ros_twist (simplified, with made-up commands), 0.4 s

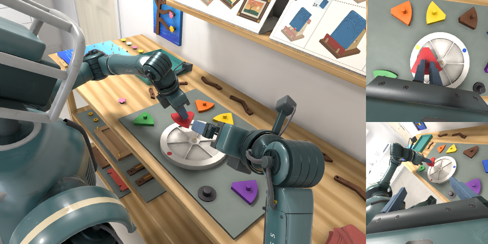R 367 -209 267, 29 82 -49, 76 -51 -41, 110. L 488 64 106, 43 -5 -90, -15 -99 -2, 12. Base. Camera 29 -480 628, 51 60 -62, 79 -62 5

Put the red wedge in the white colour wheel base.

right_twist: {linear: {x: 0.000, y: 0.000, z: 0.000}, angular: {x: 0.00, y: 0.00, z: 0.00}}
right_gripper: {position: 0.110}
left_twist: {linear: {x: -0.104, y: -0.124, z: -0.054}, angular: {x: 0.01, y: -0.01, z: -0.17}}
left_gripper: {position: 0.000}
cmd_vel: {linear: {x: 0.000, y: 0.000}, angular: {z: 0.000}}
